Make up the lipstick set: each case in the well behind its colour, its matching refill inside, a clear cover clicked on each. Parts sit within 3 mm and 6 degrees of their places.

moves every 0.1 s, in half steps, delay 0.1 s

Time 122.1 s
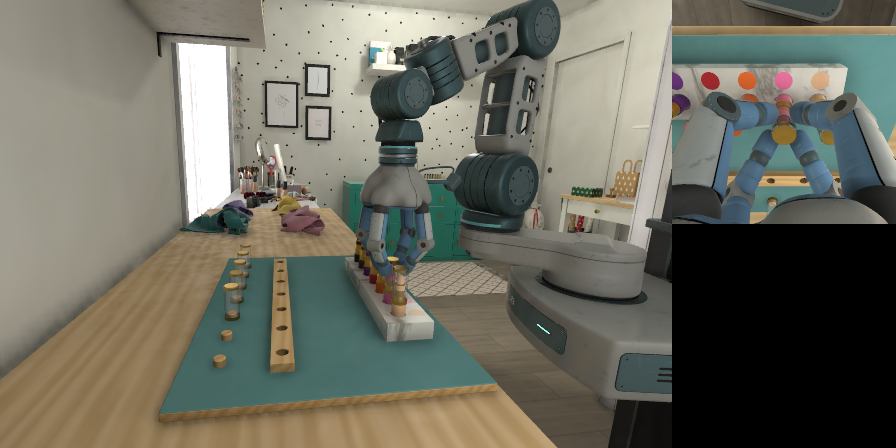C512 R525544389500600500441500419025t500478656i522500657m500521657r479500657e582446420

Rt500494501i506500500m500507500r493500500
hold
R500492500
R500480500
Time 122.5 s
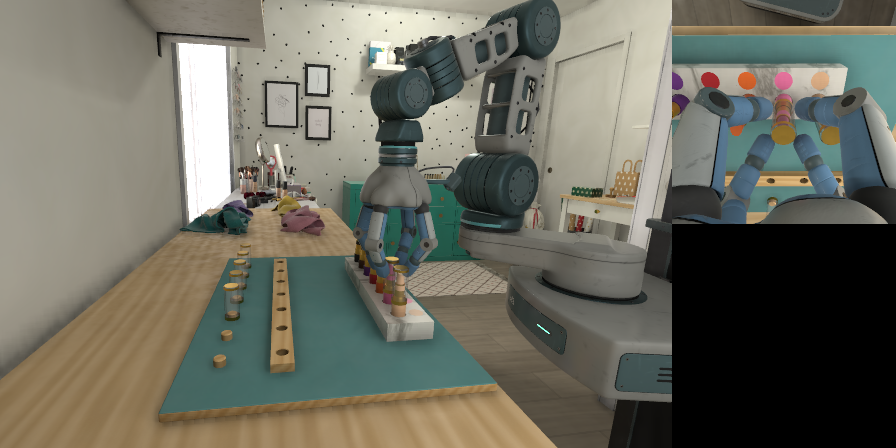C512 R525544389500600500441500419037t500472657i528500657m500528657r472500657e582446420

R492464501
R480452500e495498505
R456454498
R428470495
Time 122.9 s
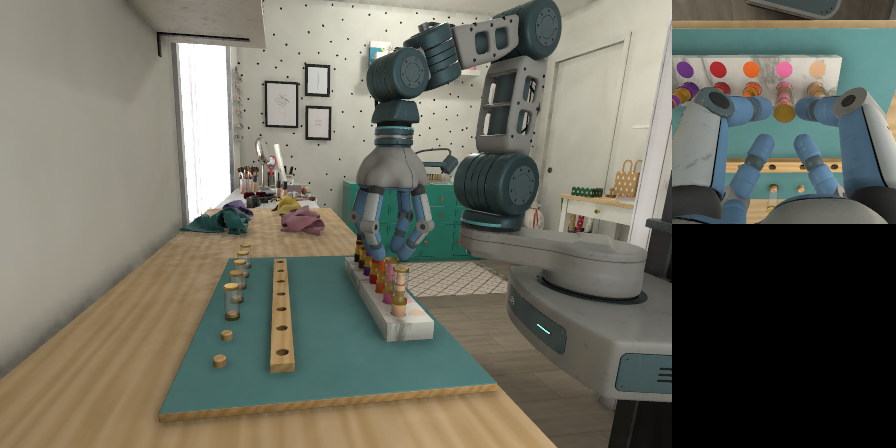C512 R522536389500600500441500419038t500472657i528500657m500528657r472500657e583446421

R408488494
R401500494
R401508494
R402516492
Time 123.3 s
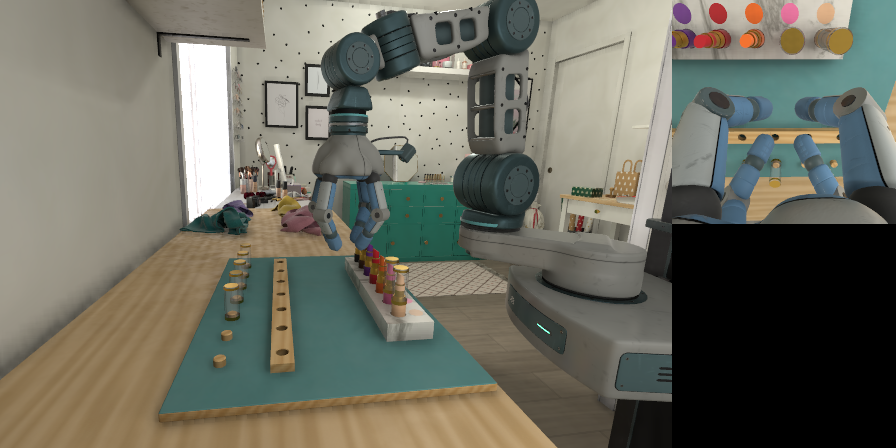C512 R501533388501600500441500419038t500472657i528500657m500528657r472500657e565447412

R402520492
R403524495
R405526495
R406530493
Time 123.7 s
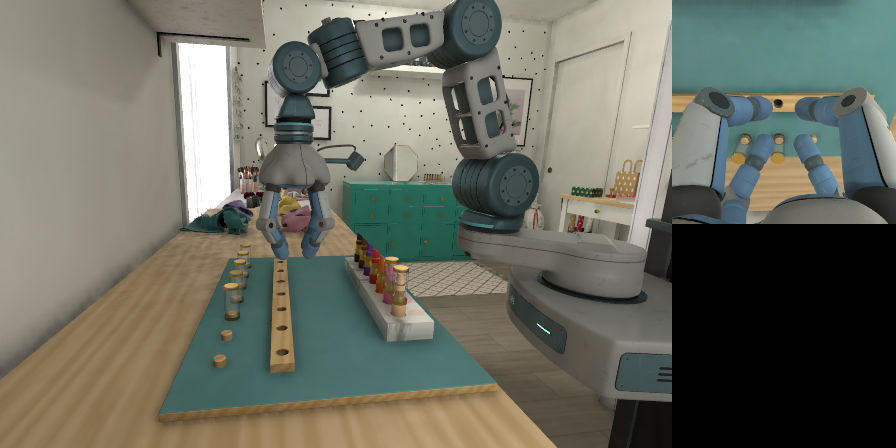C512 R480538387501600500441500419038t500472657i528500657m500528657r472500657e546452406

R410532494
R418536493
R432534496
R450530497
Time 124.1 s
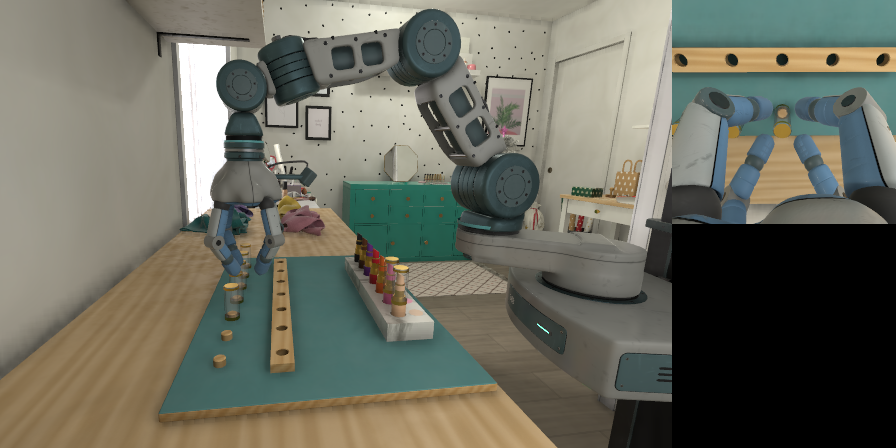C512 R465544386501600500441500419038t500472657i528500657m500528657r472500657e534459402

R470520497
hold
R498502500
hold
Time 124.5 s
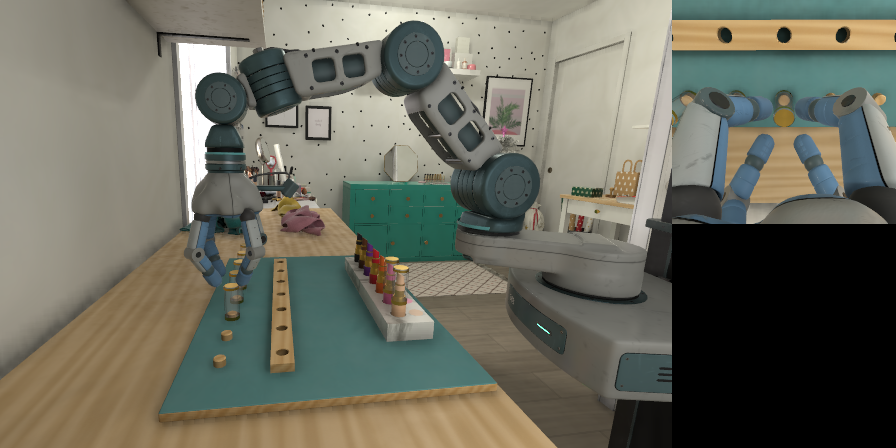C512 R459548385500600500442500419038t500472657i528500657m500528657r472500657e527464400

R500500500
R500502498
R502510500
R502520500
R500524500
